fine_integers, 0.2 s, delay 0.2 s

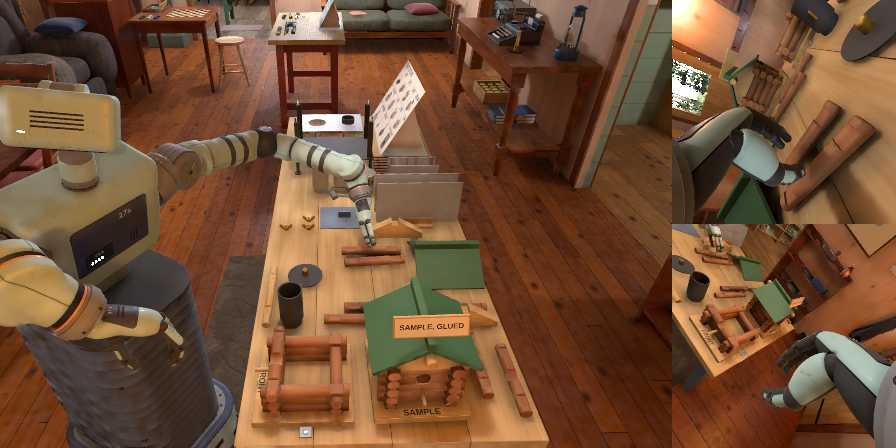R 529 -230 332, 0 0 -100, 71 71 0, 32, tips 13 17 104, 17 62 105, 3 62 105. L 525 484 60, 33 -2 -94, -54 82 -21, 33, tips 12 -17 104, 18 -62 105, 4 -62 105. Base. Camera 941 -458 836, -40 71 -58, 88 48 0
52870,-23003,33151,12057,29002,34,3247,1266,1687,10421,1729,6173,10514,288,6214,10503,52538,48409,5965,-8432,26942,-1733,3272,1224,-1692,10431,1765,-6212,10528,370,-6236,10546,0,0,0

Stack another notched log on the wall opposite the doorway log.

52889,-23053,33131,12060,29006,32,3242,1246,1698,10424,1725,6136,10511,292,6173,10497,52358,49671,4766,-7680,27164,-1593,3277,1241,-1734,10435,1765,-6215,10530,374,-6303,10551,-3,-9,0
